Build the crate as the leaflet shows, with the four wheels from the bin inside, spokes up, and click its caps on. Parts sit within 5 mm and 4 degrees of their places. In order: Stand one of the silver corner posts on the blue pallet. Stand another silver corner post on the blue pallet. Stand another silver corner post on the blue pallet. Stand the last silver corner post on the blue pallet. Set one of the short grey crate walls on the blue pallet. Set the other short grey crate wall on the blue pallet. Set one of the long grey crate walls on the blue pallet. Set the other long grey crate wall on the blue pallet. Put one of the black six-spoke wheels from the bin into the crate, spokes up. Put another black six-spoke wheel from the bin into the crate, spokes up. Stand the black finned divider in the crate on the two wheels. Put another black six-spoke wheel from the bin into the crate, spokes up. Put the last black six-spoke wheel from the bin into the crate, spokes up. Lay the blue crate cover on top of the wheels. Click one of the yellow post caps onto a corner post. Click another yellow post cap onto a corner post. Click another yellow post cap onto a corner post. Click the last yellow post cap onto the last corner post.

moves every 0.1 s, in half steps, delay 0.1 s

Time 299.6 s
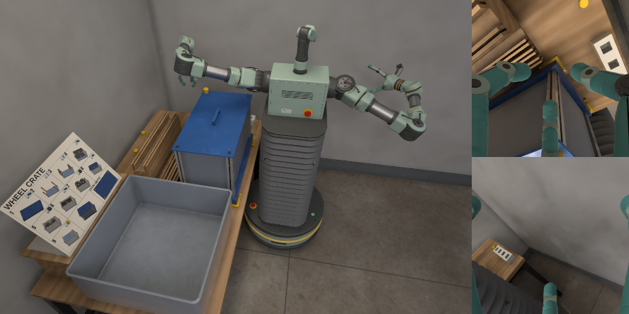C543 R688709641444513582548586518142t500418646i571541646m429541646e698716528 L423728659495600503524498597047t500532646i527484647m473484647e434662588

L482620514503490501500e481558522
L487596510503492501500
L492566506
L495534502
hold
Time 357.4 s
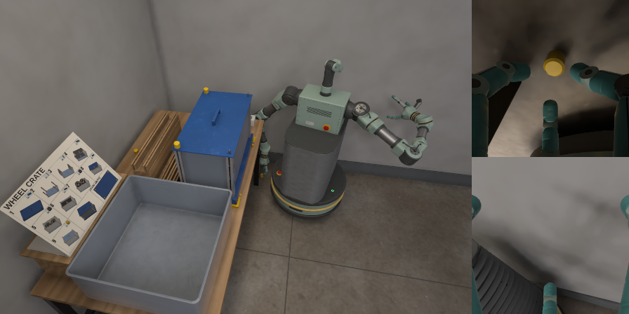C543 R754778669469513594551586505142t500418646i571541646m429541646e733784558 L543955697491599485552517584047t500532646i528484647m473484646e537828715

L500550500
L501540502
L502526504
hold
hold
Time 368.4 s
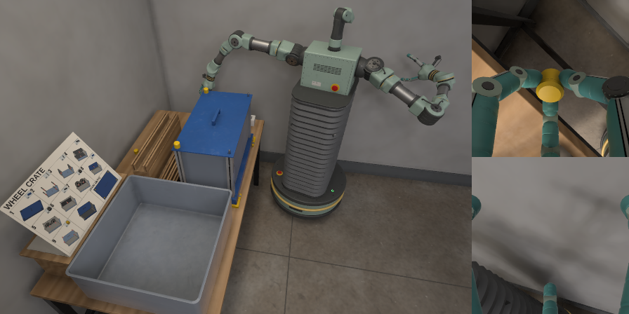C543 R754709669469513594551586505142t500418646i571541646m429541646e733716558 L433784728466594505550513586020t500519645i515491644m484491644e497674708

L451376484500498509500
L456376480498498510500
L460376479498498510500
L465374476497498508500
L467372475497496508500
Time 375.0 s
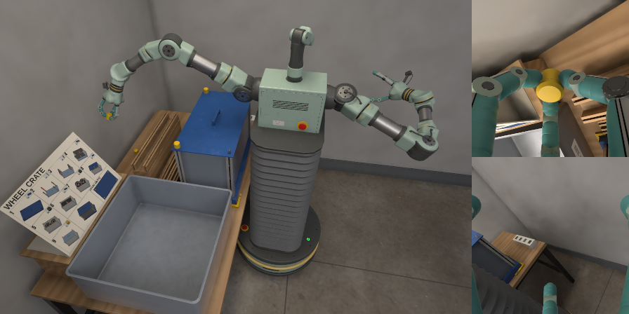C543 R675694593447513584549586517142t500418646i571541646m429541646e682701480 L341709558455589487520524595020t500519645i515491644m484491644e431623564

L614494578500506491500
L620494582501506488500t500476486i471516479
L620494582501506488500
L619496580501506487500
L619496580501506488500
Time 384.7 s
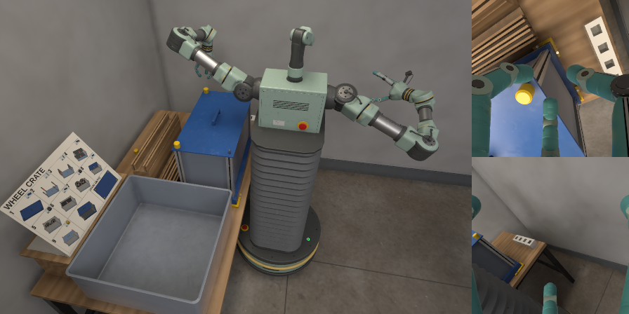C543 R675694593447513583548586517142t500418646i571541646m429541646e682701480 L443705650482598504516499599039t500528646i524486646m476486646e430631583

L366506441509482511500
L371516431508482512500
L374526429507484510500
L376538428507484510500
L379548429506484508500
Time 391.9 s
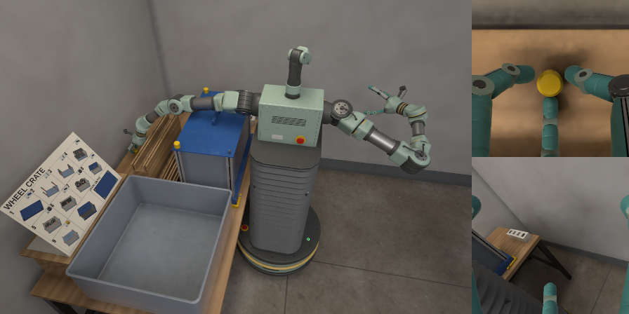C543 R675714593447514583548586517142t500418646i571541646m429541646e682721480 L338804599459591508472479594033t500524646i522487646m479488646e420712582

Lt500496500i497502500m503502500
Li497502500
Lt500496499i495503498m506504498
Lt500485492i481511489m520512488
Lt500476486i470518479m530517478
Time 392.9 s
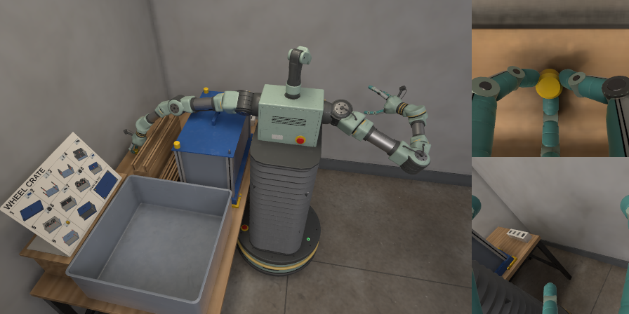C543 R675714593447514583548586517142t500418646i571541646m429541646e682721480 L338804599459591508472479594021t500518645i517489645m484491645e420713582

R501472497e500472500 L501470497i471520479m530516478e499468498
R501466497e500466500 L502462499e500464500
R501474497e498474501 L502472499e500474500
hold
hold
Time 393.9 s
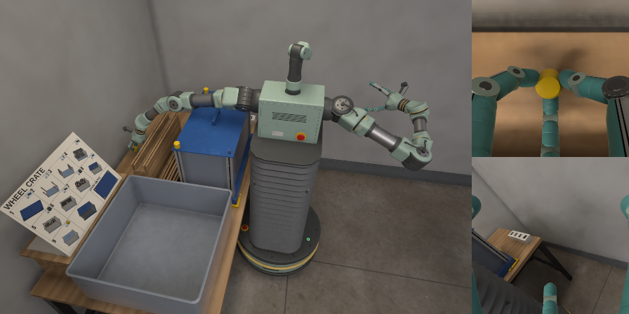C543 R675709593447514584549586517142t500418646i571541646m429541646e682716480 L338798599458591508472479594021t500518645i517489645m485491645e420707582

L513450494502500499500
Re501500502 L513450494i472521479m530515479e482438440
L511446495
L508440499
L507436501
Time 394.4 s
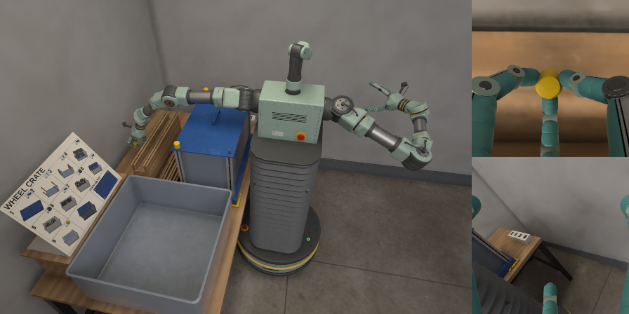C543 R675709593447514583549586517142t500418646i571541646m429541646e682716480 L340787598459591508471479593021t500518645i518490645m485491645e416691571

L511426500
L518402496
L526376495i471519479m528515480
L538360501500498500500
L553360507500496500500
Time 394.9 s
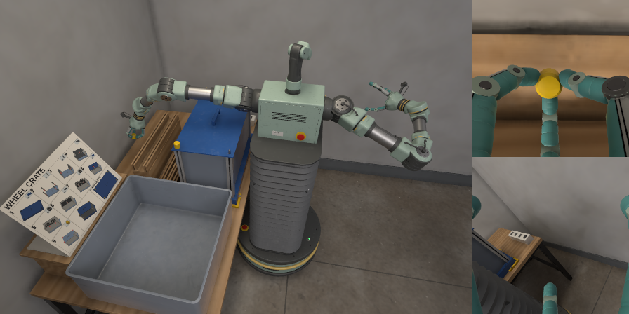C543 R675709593447514584549586517142t500418646i571541646m429541646e682716480 L344767598458591508471479593021t500518645i518490645m485491645e416673561

L572370514500492500500
R502500499 L588384520501488497500e539384478
L604398526501484497500e544390491
L612410529500480496500e548400498
L619418530500478496500
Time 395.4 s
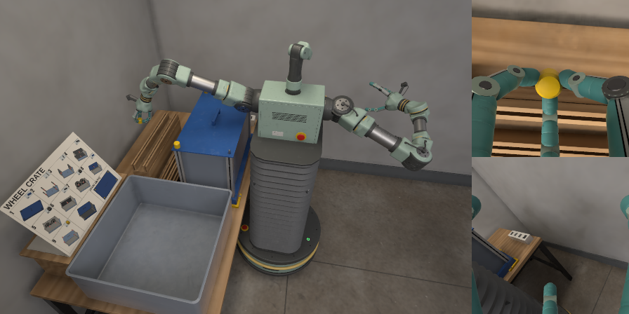C543 R675709593447514584549586517142t500418646i571541646m429541646e682716480 L362743602458591504463479590021t500518645i518490645m485491645e424648557

L621420531500478496500
L621422531500478496500
L621422531500480496500
L620422529502480495500
L620422529502478495500
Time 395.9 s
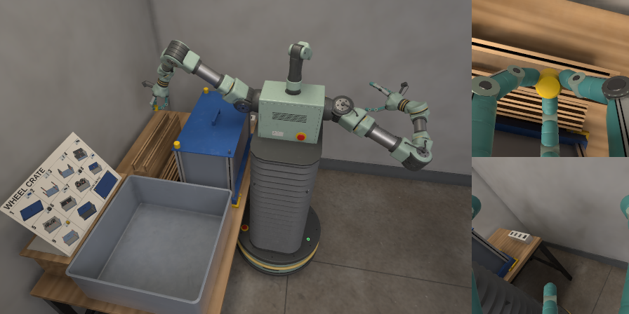C543 R675709593447514584548586517142t500418646i571541646m429541646e682716480 L387727609460591498450479584021t500518645i518490645m485491645e436631560

L620422529500478496500e546450499
L621426531500478496500e526470489
L621430531500478496500e507490482
L624436532500478496500e495504489
L627446533500476496500e486514504
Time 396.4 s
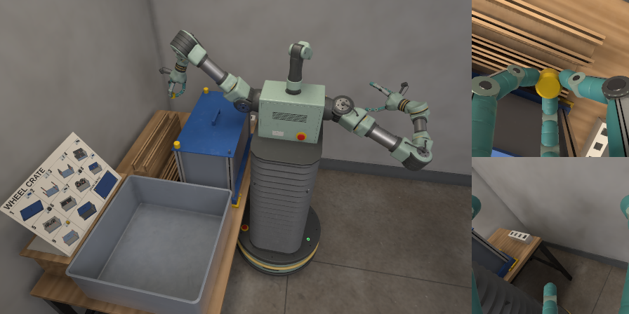C543 R675709593447513583548586517142t500418646i571541646m429541646e682716480 L413712616462592493437480575021t500518645i518490645m485491645e442624559

L632456535500476496500e479524522
L636466534502476495500e482522543
L636476536502476495500e496510561
L638486535502474495500t500478488i472520479e515498577
L639496537500474496500e527494591
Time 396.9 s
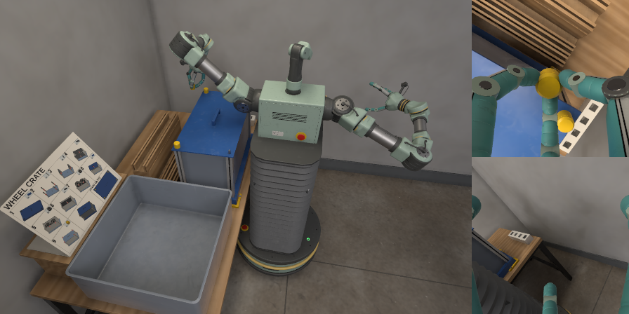C543 R675709593447514583548586517142t500418646i571541646m429541646e682716480 L441705623466593488425481563021t500518645i518490645m485491645e441626568

L641500536500474496500e522506598
L641500536500474496500e528508601
L641500536501476493500e530512602
L639502537501474493500e540512605
L639502537501474493500m527515481e547516606
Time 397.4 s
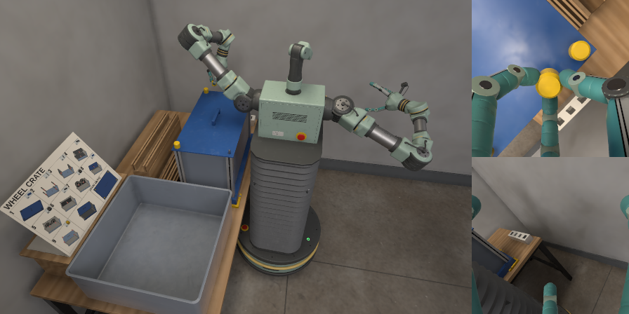C543 R675709593447514584548586517142t500418646i571541646m429541646e682716480 L467705630469594482415482550021t500518645i518490645m486491645e446626584

L639502537501474493500e554520605
L640500538501476493500e556528606
L639500537501476493500e556538606
L634500536502476495500e557546604
L619502532502478495500e558542590
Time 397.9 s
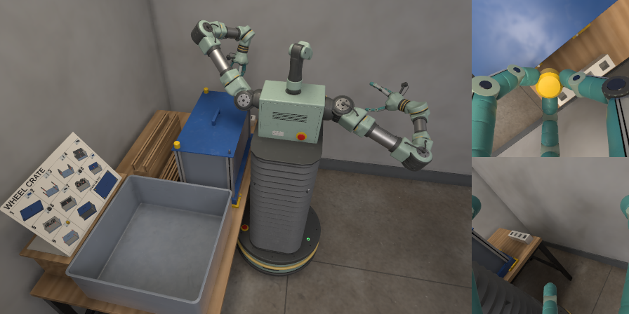C543 R675709593447513584548586517142t500418646i571541646m429541646e682716480 L499705638475594478407483533021t500519645i518490645m486491645e460632610

L597500527500480496500t501478488i472519480m526515481e550536572
L567500518500486496500e535528550
L535500510500492496500
L512500503
hold
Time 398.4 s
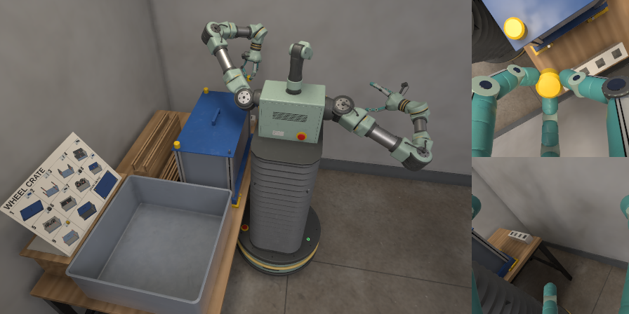C543 R675709593447513583548586517142t500418646i571541646m429541646e682716480 L514706642479595476404485524021t500519645i518490645m485491645e467637620

hold
hold
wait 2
L495498498
L493498499
hold
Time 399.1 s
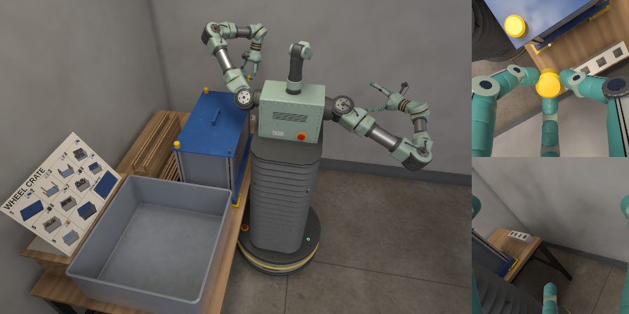C543 R675709593447513583548586517142t500418646i571541646m429541646e682716480 L514706642480595476404486524021t500519645i518490645m485491645e466637620

hold
hold
hold
B497500500
B490500500
B481499501
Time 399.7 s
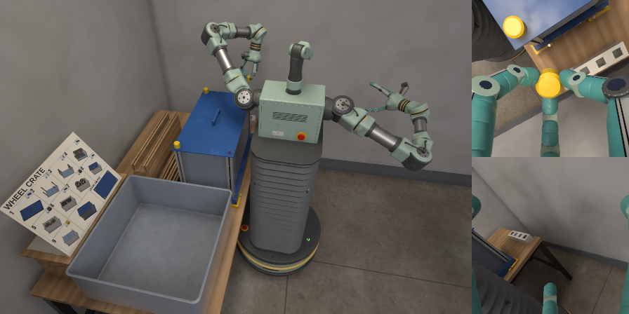C543 R675709592447514583548586517142t500418646i571541646m429541646e682716478 L513706642480595476404485524021t500519645i518490645m485491645e466637618

L496496491 B473499501
B465498501
Lt501478488i471518479m525515482 B458498501
B452498502
B446498502
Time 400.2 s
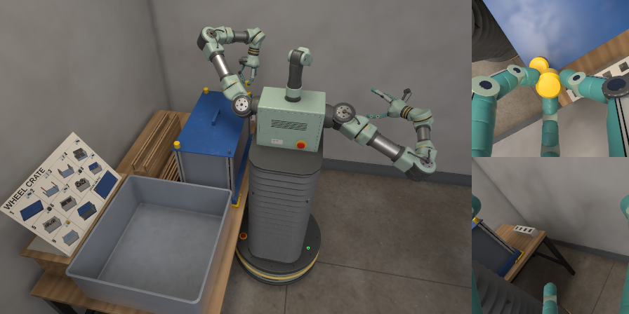C543 R672709576446513583548586517142t500418646i571541646m429541646e679716465 L510706625480595476404486523021t500519645i518490645m485492645e463637604

B440497502
B436497502
B432497502
B429497502
B426496502
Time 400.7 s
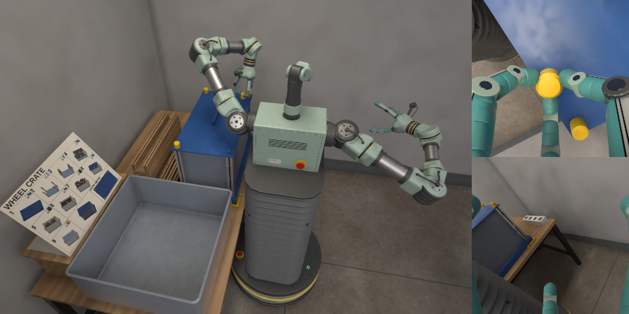C543 R665709541446513583548586518142t500418646i571541646m429541646e673716428 L503706588480595476404486523021t500519645i518490645m485492645e456637565

B426496502
B426497502
B426497502
Lt501478488i472520479m526513483 B428497502
B431497502
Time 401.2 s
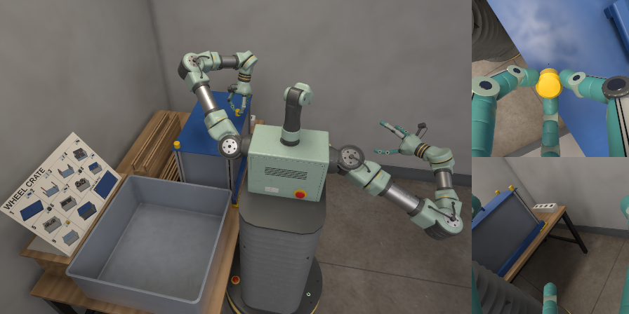C543 R659709507445513582548586518142t500418646i571541646m429541646e669716398 L496706554480595476404486522021t500519645i518490645m485492645e450637534

B434497502
B438497502
B444497502
B450498502
B456498501
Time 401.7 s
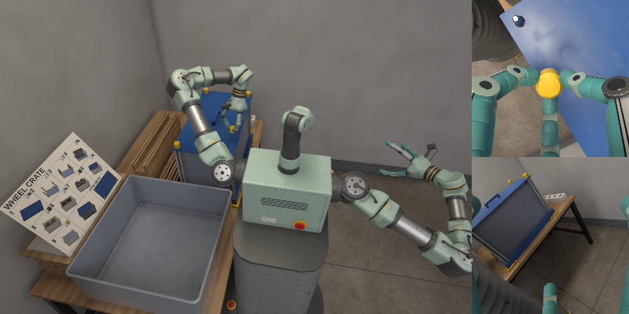C543 R654709474444513582548586519142t500418646i571541646m429541646e663716361 L490706519480595476403485521021t500518645i518490645m485491645e444637495

Lt501479488i472519479m525514483 B463498501
B471498501
Lt501478488 B479499501
B487500500
hold
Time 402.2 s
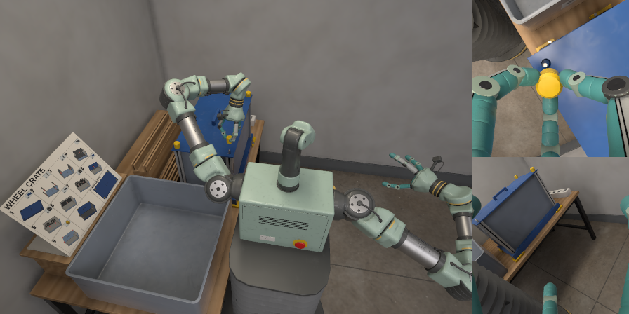C543 R651709460444513582548586519142t500418646i571541646m429541646e661716348 L488705504480595476403485521021t500518645i518490645m485491645e442637481

hold
hold
hold
hold
Lt501478488
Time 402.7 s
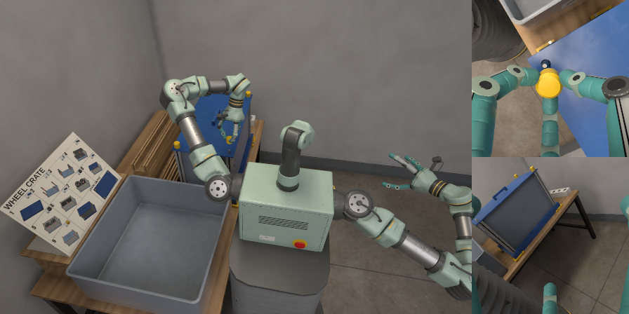C543 R651709460444513582548586518142t500418646i571541646m429541646e661716347 L488706505480595476403485521021t500518645i518490645m485491645e441637481

Lt501478488
Lt501478488m524514483
Lt501478488
Lt501478488
Lt501478488i471519479
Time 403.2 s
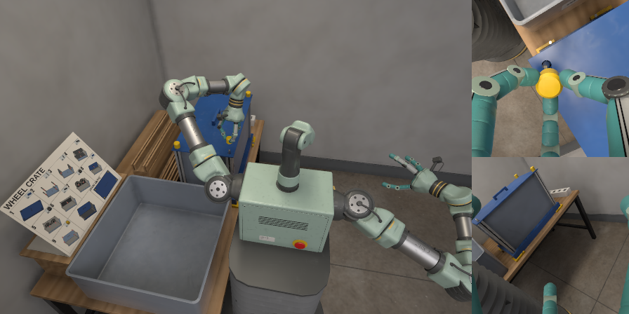C543 R651709460444513582548586519142t500418646i571541646m429541646e661716347 L488706505480595476403486521021t500518645i518490645m485491645e441637481

Lt501478488
Lt501478488
L497502497t501478488
L497516488503500501500t501478488
L495532480504500500500t501478488
L495542480506500499500t501478488
L495542485t501478488i472520478
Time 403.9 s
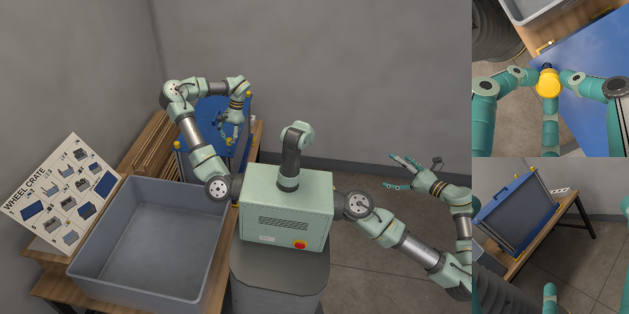C543 R651709460444513582548586519142t500418646i571541646m429541646e661716347 L488709503480595477403485521021t500518645i518490645m485492645e440639481

L496528491t501478488
L498514495t501478488m524513483
Lt501478488
Lt501478488i471520478m525513483
Lt501478488
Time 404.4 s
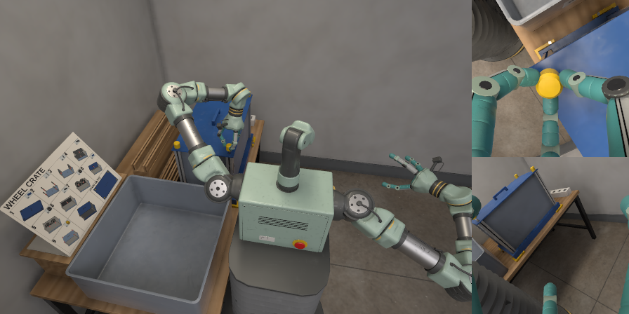C543 R651709460444513582548586519142t500418646i571541646m429541646e661716347 L487714502480596478403485520021t500519645i518490645m485491645e439641482

Lt501478487
L497502499t501478488i472520479
L497506499t501478488
L497510499t501478488i471520478
L497512497t501478487
L497514497t501478488i472520479
L497514499t501478488
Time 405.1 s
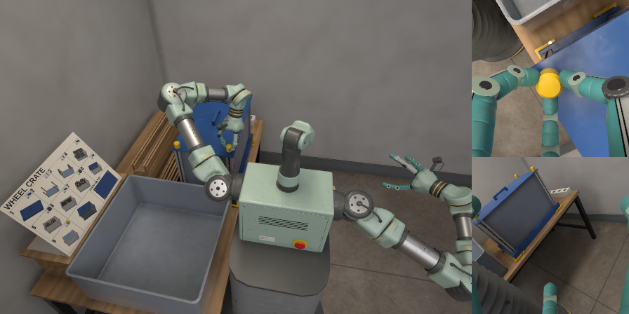C543 R651709460444513582548586519142t500418646i571541646m429541646e661716347 L487716502480596478403485520021t500519645i518490645m485491645e439642483

L497514499t501477487i471520478
L497512499t501477487
L497512499t501478487i472520479
L497512499t501478487
L497514499t501478488
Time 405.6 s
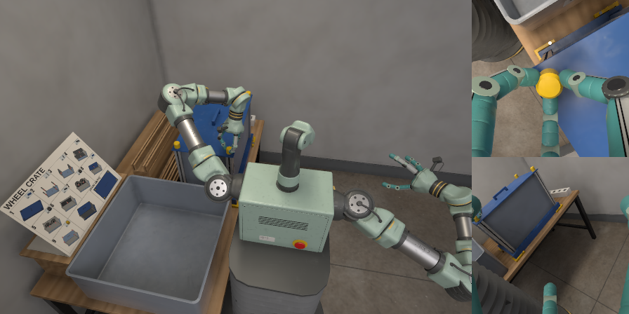C543 R651709460444513582548586519142t500418646i571541646m429541646e661716347 L487719502480596478403485520021t500519645i518490645m485491645e439643484

L497514497t501477487i471520478e500514509
L497514497t501477487i470521477m525514482e500514509
L497498499t501477486i470520477e503498501
Lt501476487m525513483
Lt501476486
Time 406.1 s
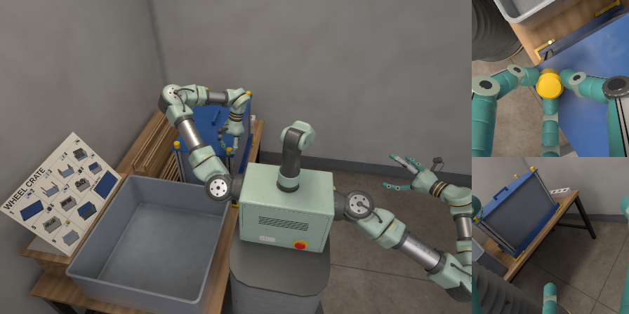C543 R651709460444513582548586519142t500418646i571541646m429541646e661716347 L488720502480596479403485520021t500519645i518490645m485492644e439643484

Lt501476487i471519479
Lt501476487
Lt501476486i471520478
L497498497t501484492i480514487m517509490
Lt500496498i495504498m504502498
L497496497t500501500i501500500m499500500
L497494497t500502500i502499500m498499500
L497486499t500503500i502499500m498499500
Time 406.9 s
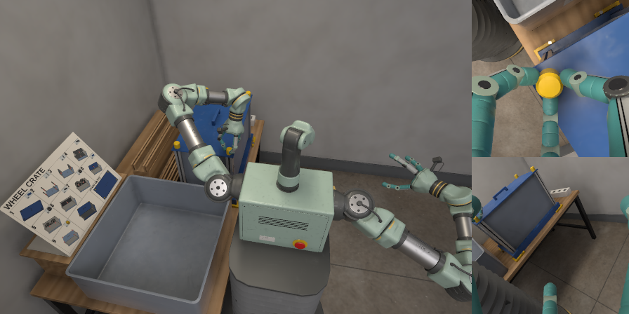C543 R651709460444513582548586519142t500418646i571541646m429541646e661716347 L487719502480596479403485520024t500520645i519489645m484491645e439643484

L497464499t500505500i504498500m495497500
L497434499t500515501i513493501m485491501
L499400498i511493501
L498378496t500510501e514442459
L498368496e517444460
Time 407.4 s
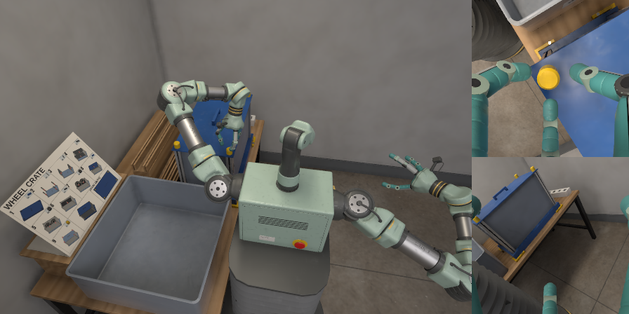C543 R651709460444513582548586519142t500418646i571541646m429541646e661716347 L487708502481596479403485520054t500535646i530483646m470483646e440635478

L498374496e514456467
L499394498t500501500i501499500e515464476
L499422498e516472482
L499456498
L497480497
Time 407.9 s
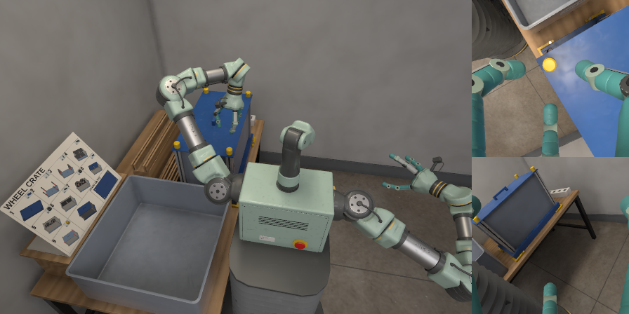C543 R651709460444513582548586519142t500418646i571541646m429541646e661716347 L488687502481596479403485520059t500538647i532481646m467481646e442629473

hold
hold
hold
hold
hold
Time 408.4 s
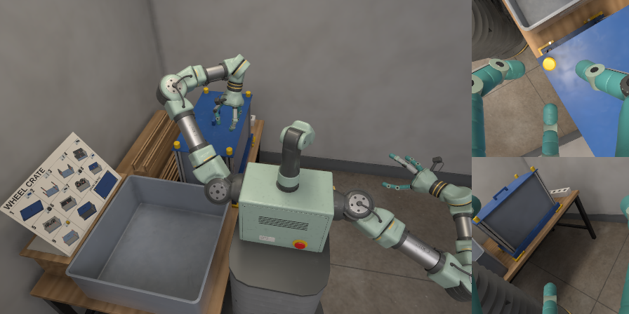C543 R651709460444513582548586519142t500418646i571541646m429541646e661716347 L487685502481596478403485520059t500538646i532481646m467481646e442628472

hold
hold
hold
hold
hold
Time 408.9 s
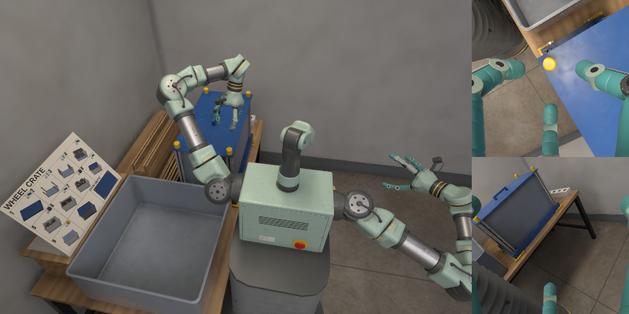C543 R651709460444513582548586519142t500418646i571541646m429541646e661716347 L487685502480596478403485520059t500538646i532481646m467481646e442628472

done
